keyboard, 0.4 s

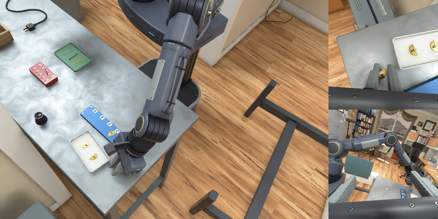R -235 469 813, 83 7 -56, -49 -40 -78, 110. L -67 776 264, -45 87 -19, -39 1 92, 15. Camera 791, 9 85 53, 99 -11 0

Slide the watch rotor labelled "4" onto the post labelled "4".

L> r5 x4
